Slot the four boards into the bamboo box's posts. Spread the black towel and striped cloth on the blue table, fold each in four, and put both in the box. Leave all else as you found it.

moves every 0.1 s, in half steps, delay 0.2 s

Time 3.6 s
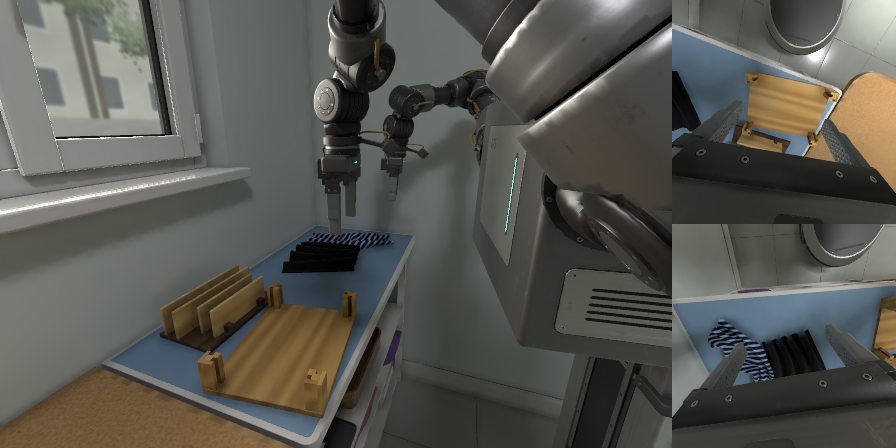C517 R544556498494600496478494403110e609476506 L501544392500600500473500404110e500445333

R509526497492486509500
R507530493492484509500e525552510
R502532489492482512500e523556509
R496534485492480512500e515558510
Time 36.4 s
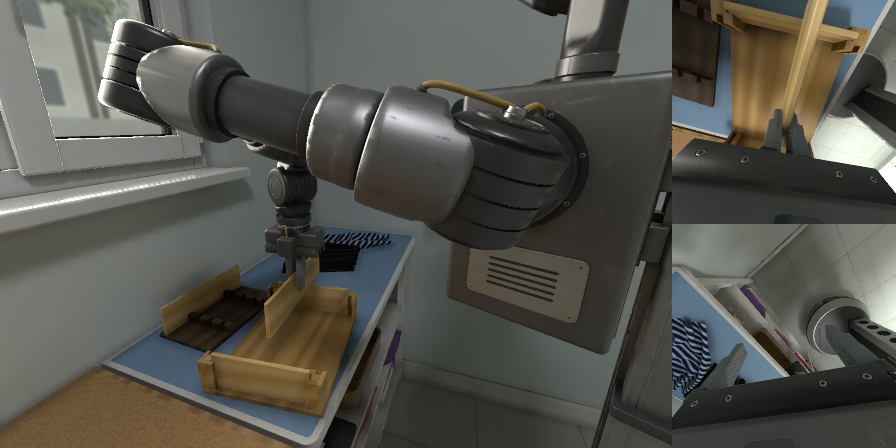C517 R597565501500600500570500429110e656483495 L483580391499600501596501472008e446485352

L564530467499496497500
L533538484
L509530494
hold
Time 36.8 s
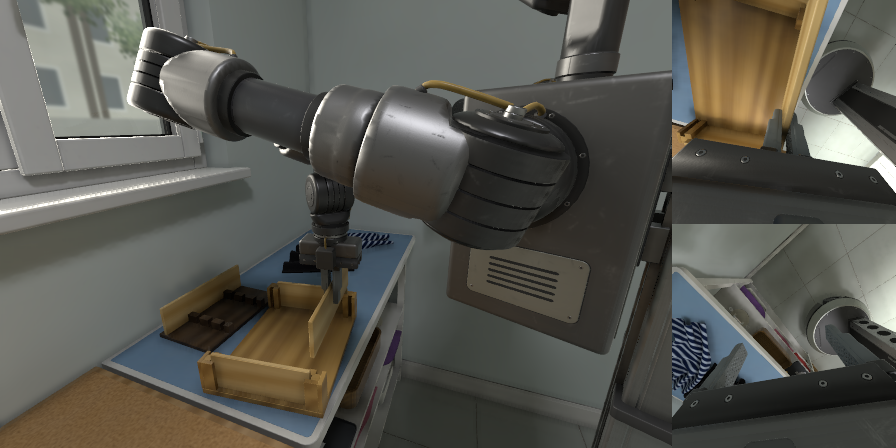C517 R597565501500600500570500429110e656483495 L496585385500600500597500475008e448488360

hold
hold
hold
L500506500
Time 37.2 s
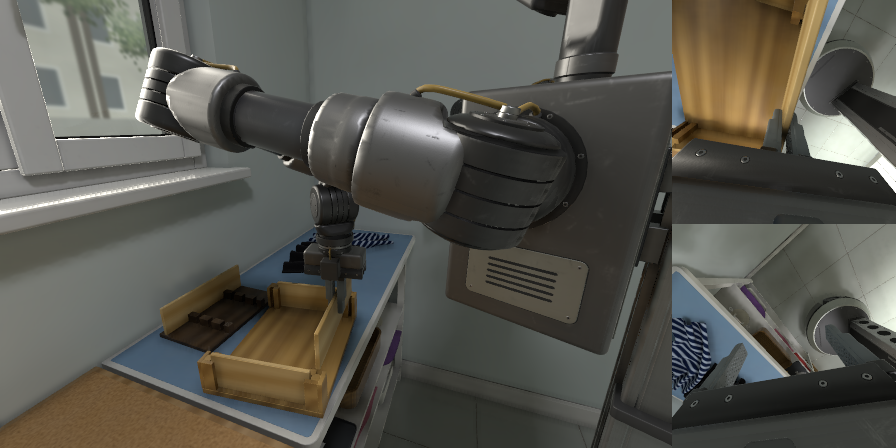C517 R597565501500600500570500429110e656483495 L497587384500600500597500475008e448490361

L499512502499498502500
L500518500
L502520501
L502534501
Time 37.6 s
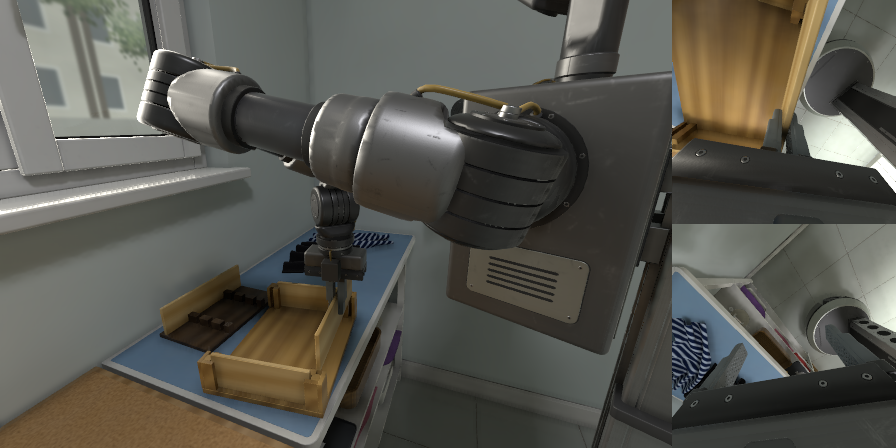C517 R597565501500600500570500429110e656483495 L496589384500600500597500476008e448492362

L500546500
L500556500
L501558498
L500548500
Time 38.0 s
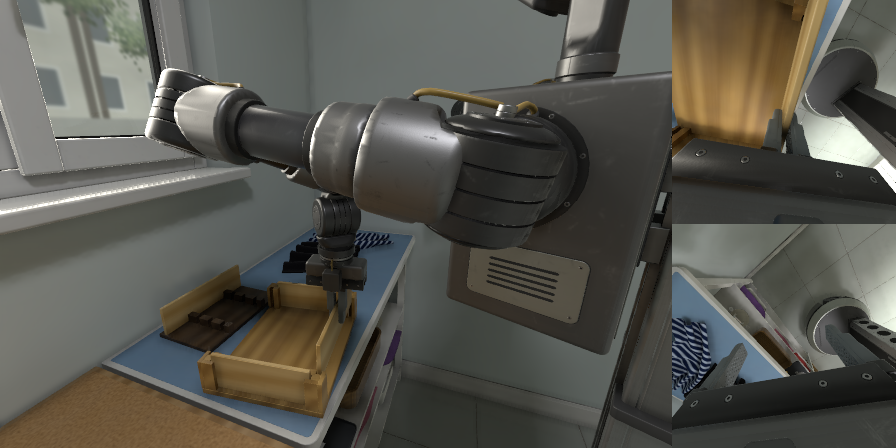C517 R597565501500600500570500429110e656483495 L497597384499600499597500476008e448500364

L501532498
L500516500
hold
hold
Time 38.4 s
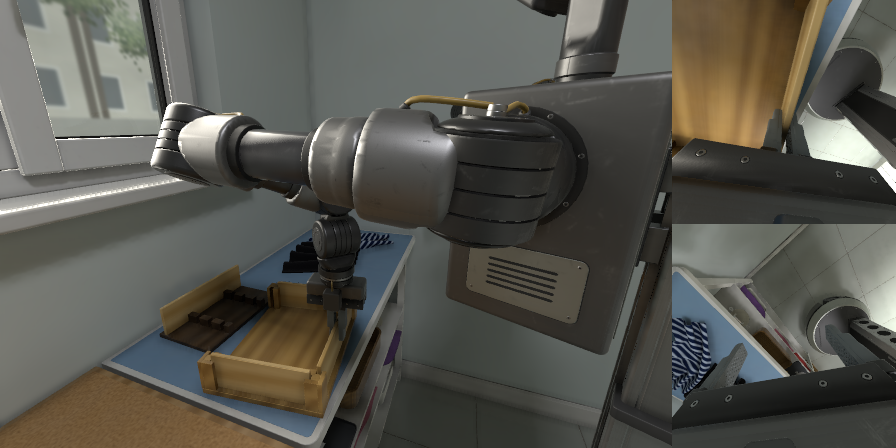C517 R597565501500600500570500429110e656483495 L497604384499600500597501476008e447507365

L501504498500500500500
hold
L501506498500500500530
hold
hold
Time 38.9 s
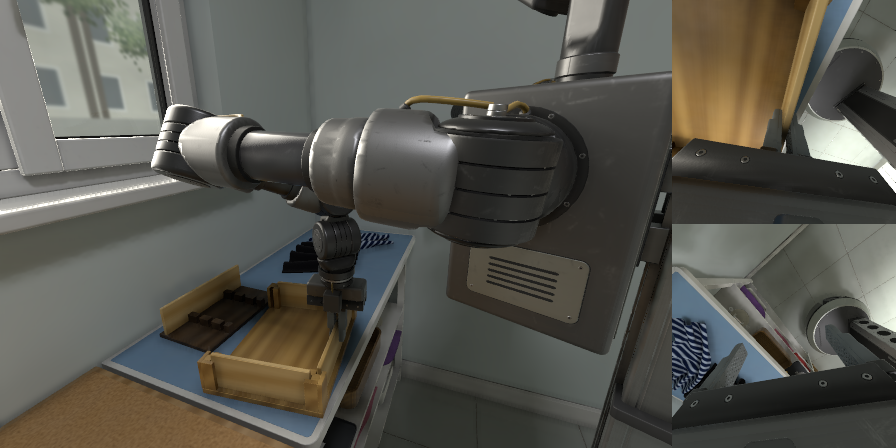C517 R597565501500600500570500429110e656483495 L497604384499600500597501476008e447507365

hold
L500498500
hold
L500486500
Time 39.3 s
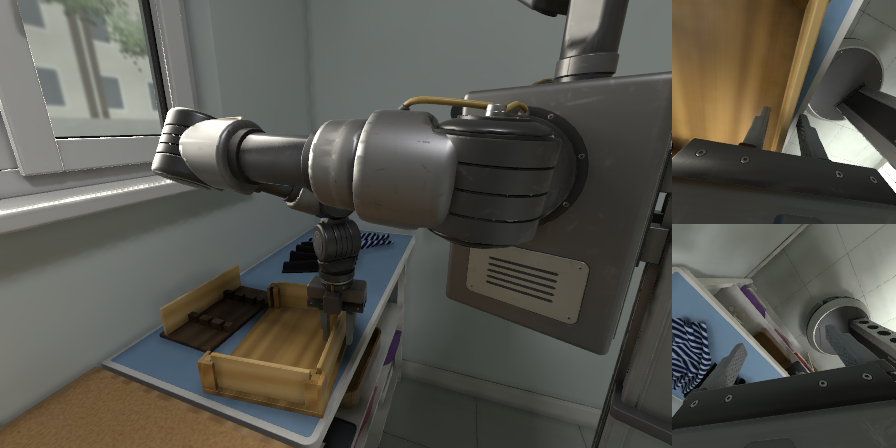C517 R597565501500600500570500429110e656483495 L497605384499600500597501476038e447507365

L500464500
L492438504e501434488
L478418511502502501500
L450426526501504503500
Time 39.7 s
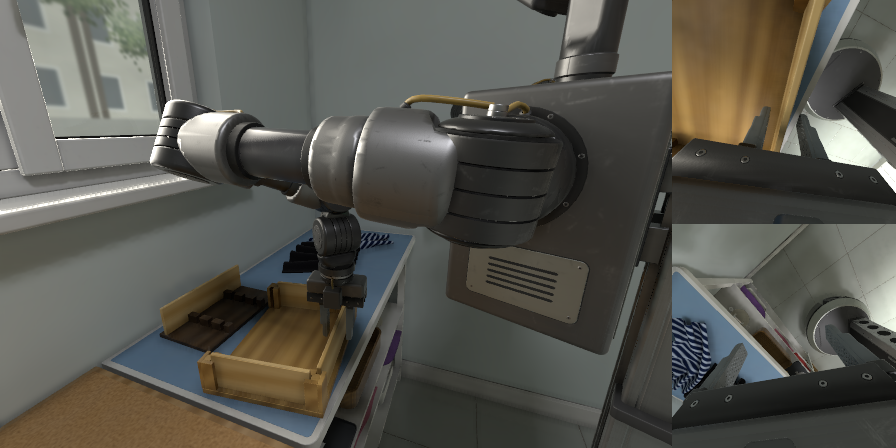C517 R597565501500600500570500429110e656483495 L496599385499600500597501476038e447501364

L420458542501506506500
L398490553501506506500
L387504558503506507500e485502465
L387504558503506507500e491500477
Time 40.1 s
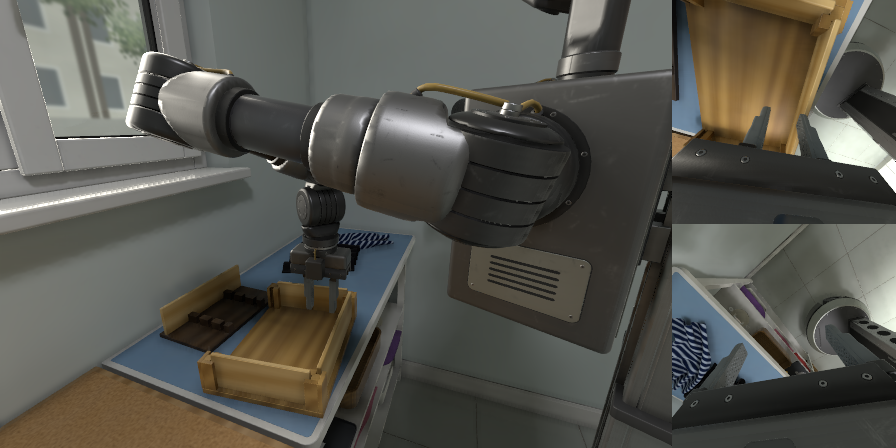C517 R597565501500600500570500429110e656483495 L483589392497600501596504473038e445493356

L389502559503506509500
L390502560503506509500
L389502559504506508500
L387504558504506508500
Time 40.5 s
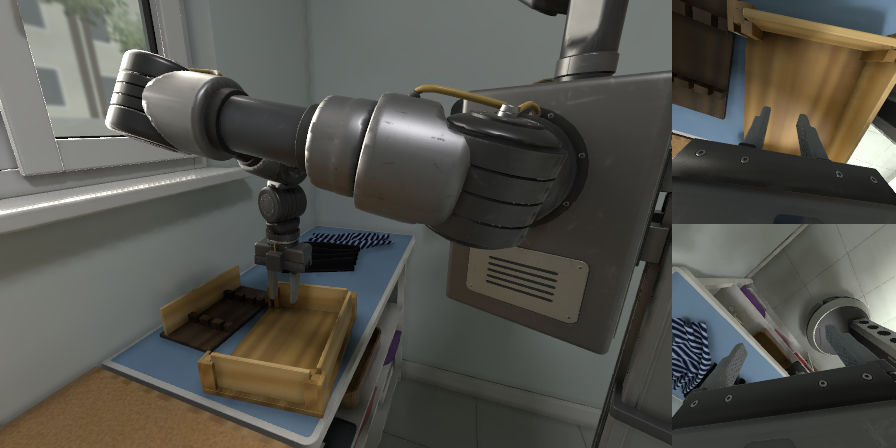C517 R597565501500600500570500429110e656483495 L462589403492600502595508469038e444493353

L387504558504506508500
L388504561503506509500
L389502562503506509500e518506544
L390504560503506509500
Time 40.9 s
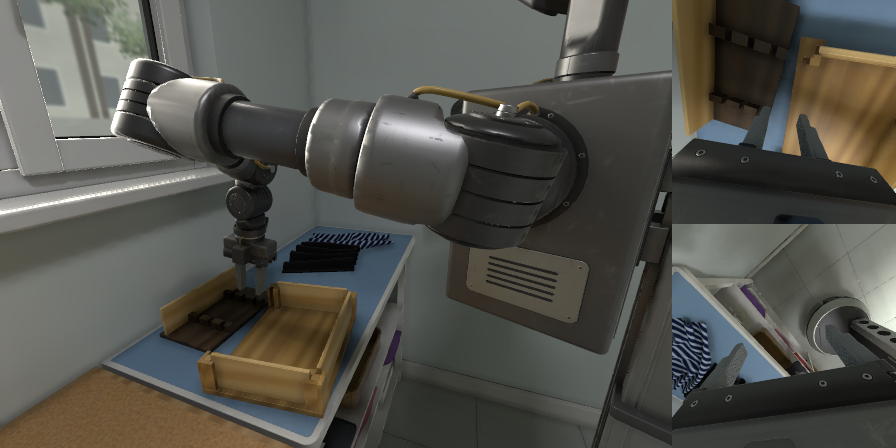C517 R597565501500600500570500429110e656483495 L438590415488599505593513465038e445495356

L389502559503508509500
L400504553
L422502543503506507500
L451502529
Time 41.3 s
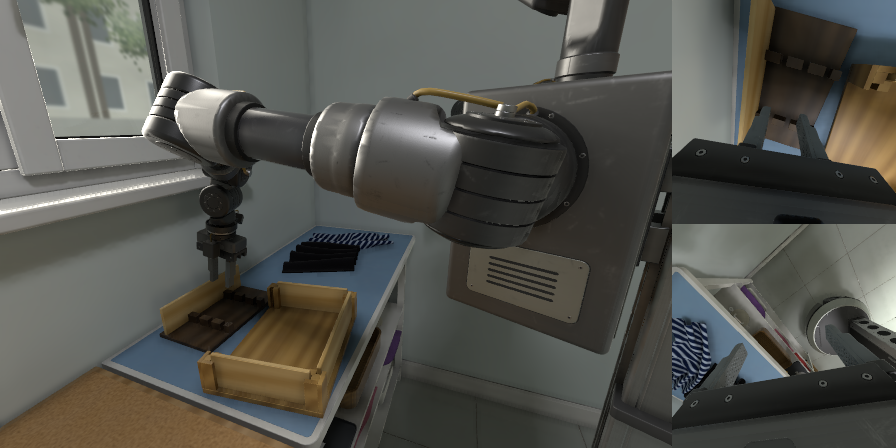C517 R597565501500600500570500429110e656483495 L420590425484599507591517462038e449498366

L475502515
hold
hold
hold
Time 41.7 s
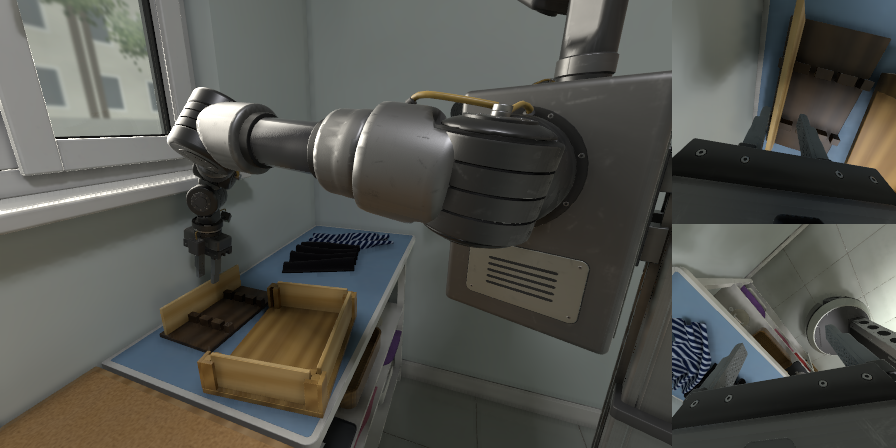C517 R597565501500600500570500429110e656483495 L413591429482598508590519460038e452501371

L497516501
L495532504
L492548504
L489554505
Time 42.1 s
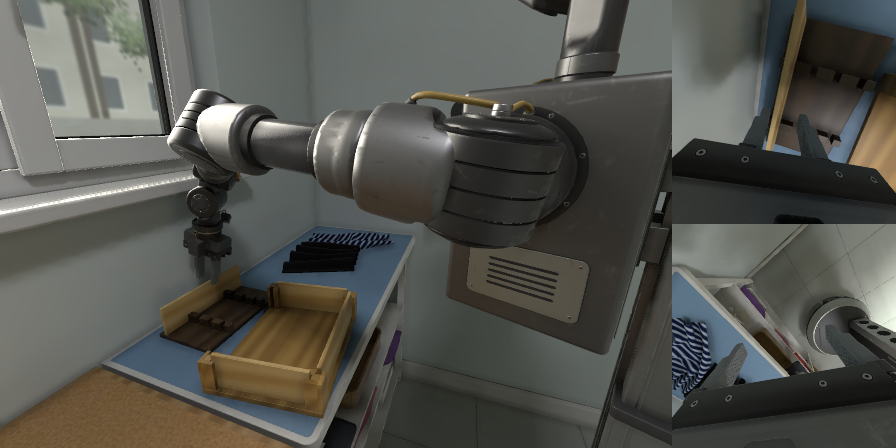C517 R597565501500600500570500429110e656483495 L413593429482598508590519461038e452503372

L491552503e505550513
L493542503e503550509
L496524502
L498510499
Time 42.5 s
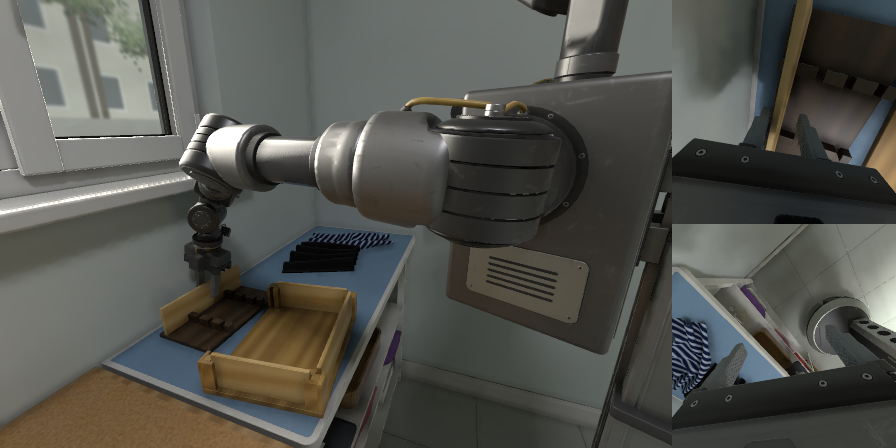C517 R597565501500600500570500429110e656483495 L411603430482598508590519461038e453512374

hold
hold
hold
L500500500500500500462
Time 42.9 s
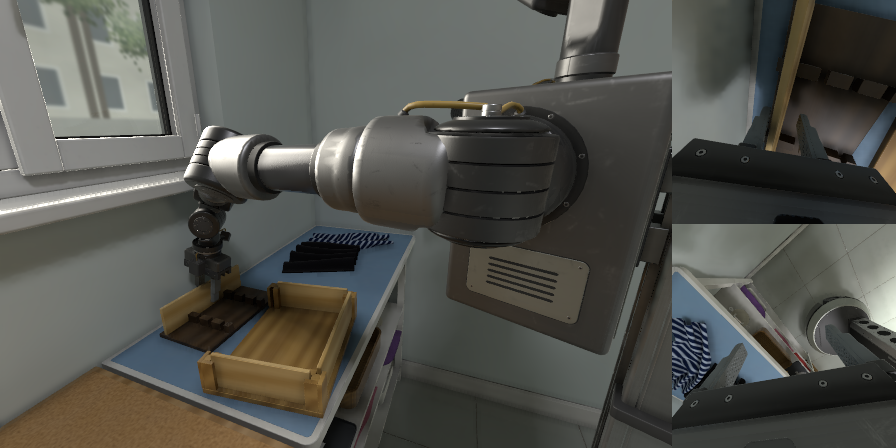C517 R597565501500600500570500429110e656483495 L411604429482598508590519461038e453514375

hold
hold
hold
hold
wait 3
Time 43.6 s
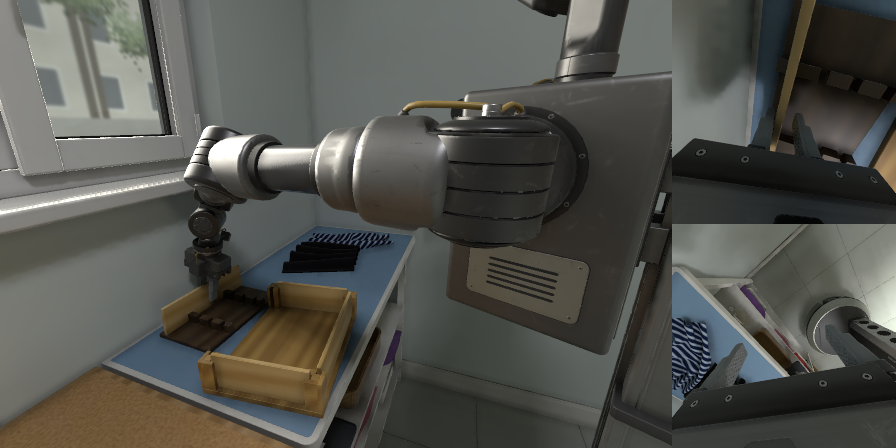C517 R597565501500600500570500429110e656483495 L411604429482598508590519461009e453514375

hold
hold
hold
L499500502502500504500
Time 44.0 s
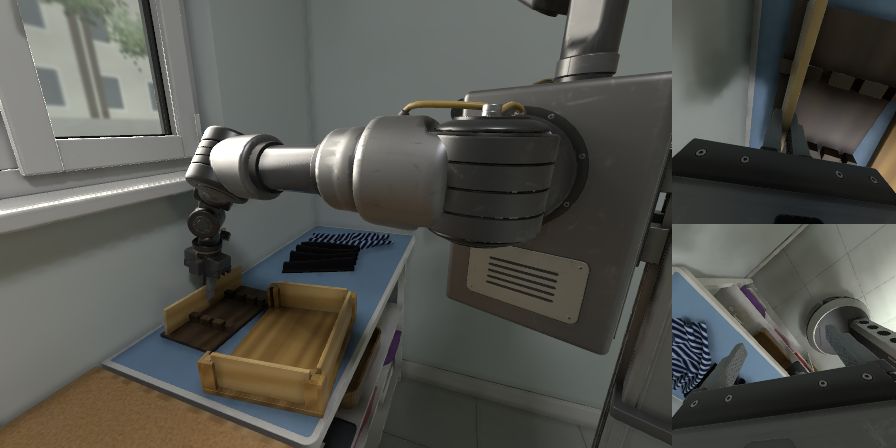C517 R597565501500600500570500429110e656483495 L411604429483598507590518460008e454514375

L500488500
L504466498
L509434497
L517404492
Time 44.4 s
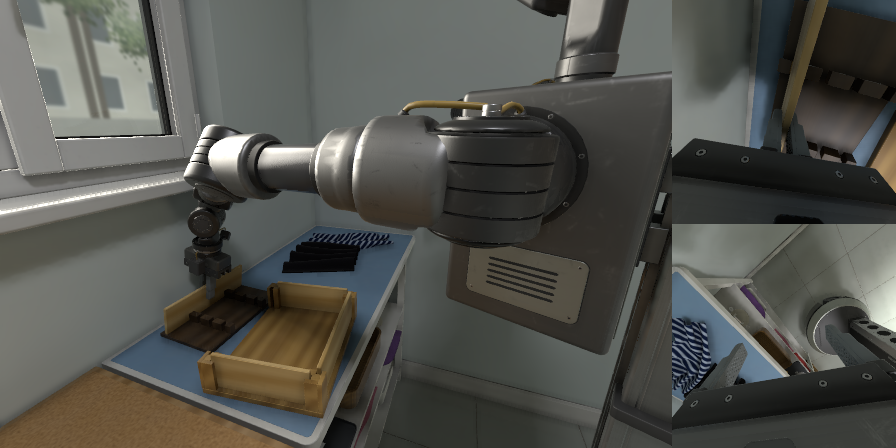C517 R597565501500600500570500429110e656483495 L412601429482598508590520461008e453512374

L531396480499498497500
L549410461497494493500
L566442439495492489500
L579472421495490487500
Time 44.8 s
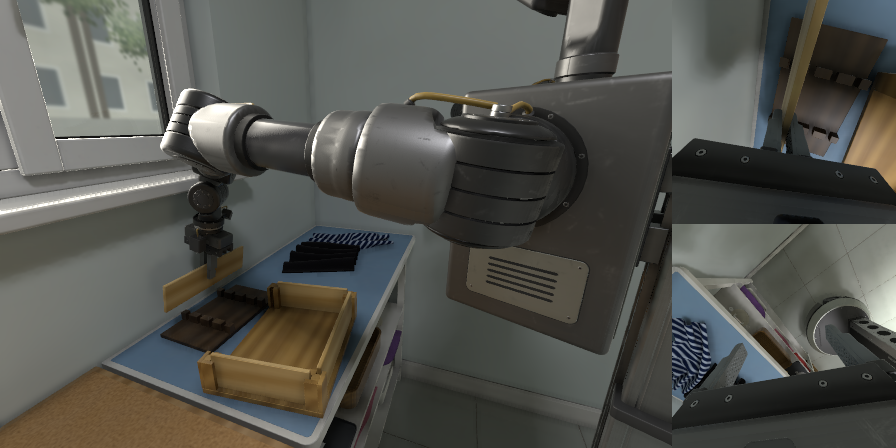C517 R597565501500600500570500429110e656483495 L417585426483598508590519462008e449498366

L588490410494488484500e471470422
L590498409494486481500e478470429
L591502410494486481500
L589508413492486483500
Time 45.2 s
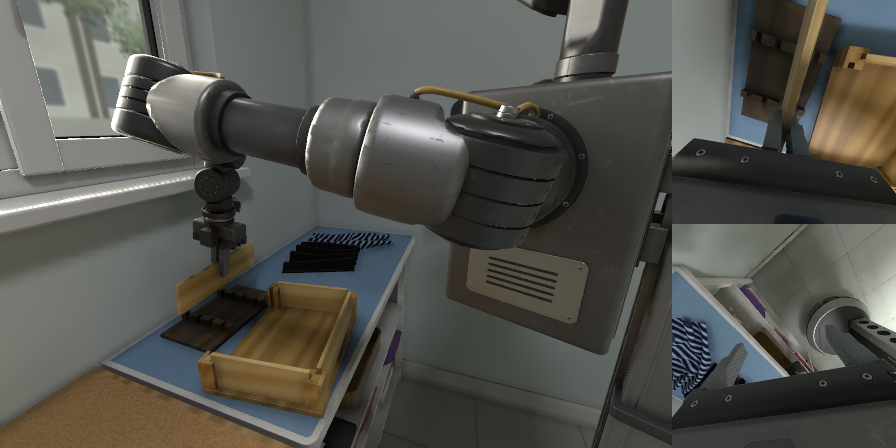C517 R597565501500600500570500429110e656483495 L435581408492600503595508469008e443491351

L572520431493488485500
L541536458
L517540483
hold
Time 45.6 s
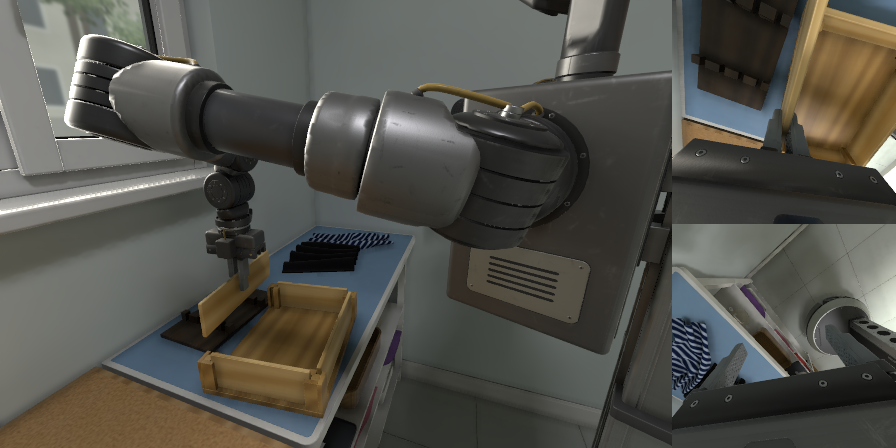C517 R597565500500600500570500429110e656483495 L446584397499600500597501475008e440493341

hold
hold
hold
L501506498
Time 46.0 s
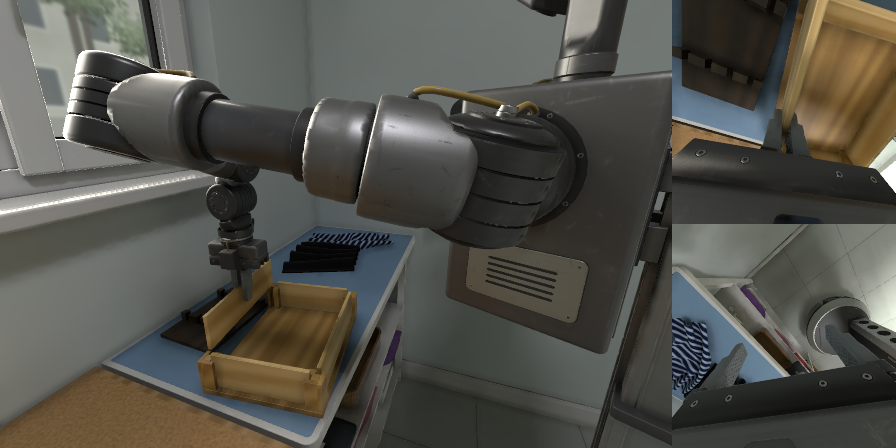C517 R597565501500600500570500429110e656483495 L447587397500600500597500475008e440495341

L501512498
L501518498
L500520500502500501500
L500532500
